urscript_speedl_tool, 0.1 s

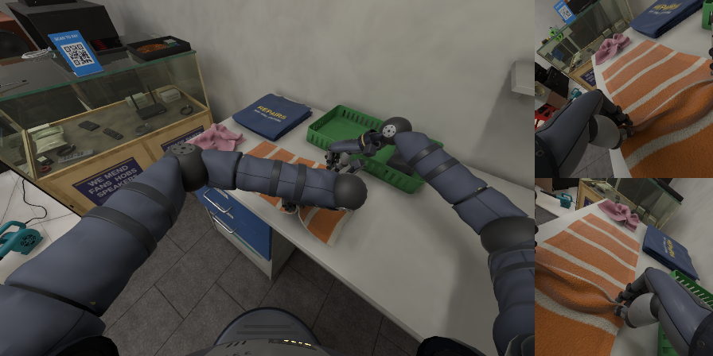R 225 483 465, -11 99 -8, -74 -3 67, 2, tips 16 34 125, 22 52 126, 2 51 125, -13 47 121, -27 49 110. L 96 481 323, 6 99 11, 74 3 -68, 0, tips 16 -35 125, 22 -50 126, 1 -50 125, -12 -47 122, -28 -49 109. Base. Head 0 49. Camera 922, 0 75 66, 100 0 0

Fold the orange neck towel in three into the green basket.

speedl(in_tool([0.024, 0.024, -0.151, -0.12, 0.03, 0.21]), a=5) # right
rq_move(255) # right
set_thumb([0.000, 0.000, 0.000]) # right
set_index([0.000, 0.000, 0.000]) # right
set_middle([0.000, 0.000, 0.000]) # right
set_ring([0.000, 0.000, 0.000]) # right
set_little([0.000, 0.000, 0.000]) # right
speedl(in_tool([0.013, -0.073, -0.149, 0.10, 0.02, 0.11]), a=5) # left
rq_move(255) # left
set_thumb([0.000, 0.000, 0.000]) # left
set_index([0.000, 0.000, 0.000]) # left
set_middle([0.000, 0.000, 0.000]) # left
set_ring([0.000, 0.000, 0.000]) # left
set_little([0.000, 0.000, 0.000]) # left
set_base([0.000, 0.000, 0.00])
set_head([0.00, 0.00])
